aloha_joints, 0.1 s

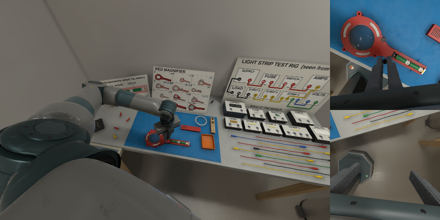R joints -15 124 15 121 -62 72 -145, 449 -426 431, 0 0 -100, 0 -100 0, 128. L joints 49 50 -79 126 -123 88 -45, 425 230 69, 1 0 -100, 87 -49 0, 11. Torso joints 898. Base. Head 33 50. Camera 119 42 756, 54 35 -77, 55 -84 0
[0.863, 0.869, -1.386, 2.197, -2.154, 1.532, -0.790, 0.08, -0.258, 2.160, 0.264, 2.107, -1.084, 1.257, -2.527, 1.00, 0.898, 0.000, 0.000, 0.000, 0.580, 0.872]

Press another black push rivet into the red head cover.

[0.814, 0.925, -1.405, 2.218, -2.197, 1.487, -0.804, 0.05, -0.262, 2.162, 0.265, 2.105, -1.084, 1.256, -2.528, 1.00, 0.898, 0.000, 0.000, 0.000, 0.578, 0.872]
